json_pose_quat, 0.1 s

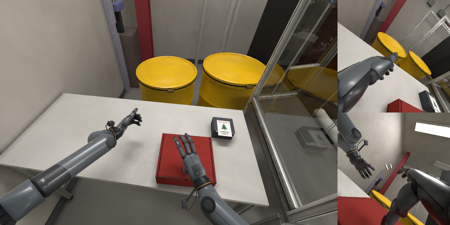R 464 -4 167, 74 40 -53, 47 26 85, 96, tips 17 -37 106, 32 130 106, 6 131 107, -20 130 104. L 604 200 179, 30 -91 -30, -92 -36 18, 0, tips 67 -95 79, 27 -81 104, 6 -85 111, -16 -78 105. Base. Head 7 46. Camera 130 10 769, 69 8 -72, 12 -99 0
{"right": {"position": [0.464, -0.004, 0.167], "rotation": [0.248, 0.447, 0.753, 0.415], "gripper": 0.096, "thumb": [0.017, -0.037, 0.106], "index": [0.032, 0.130, 0.106], "middle": [0.006, 0.131, 0.107], "ring": [-0.020, 0.130, 0.104]}, "left": {"position": [0.604, 0.200, 0.179], "rotation": [0.391, 0.693, -0.408, 0.446], "gripper": 0.000, "thumb": [0.067, -0.095, 0.079], "index": [0.027, -0.081, 0.104], "middle": [0.006, -0.085, 0.111], "ring": [-0.016, -0.078, 0.105]}, "base": [0.000, 0.000, 0.000], "head": [0.119, 0.800]}

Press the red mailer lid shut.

{"right": {"position": [0.464, -0.004, 0.163], "rotation": [0.249, 0.447, 0.752, 0.415], "thumb": [0.016, -0.038, 0.105], "ring": [-0.021, 0.130, 0.104]}, "left": {"rotation": [0.392, 0.694, -0.408, 0.446], "thumb": [0.066, -0.095, 0.079], "index": [0.027, -0.081, 0.105], "ring": [-0.015, -0.078, 0.105]}}
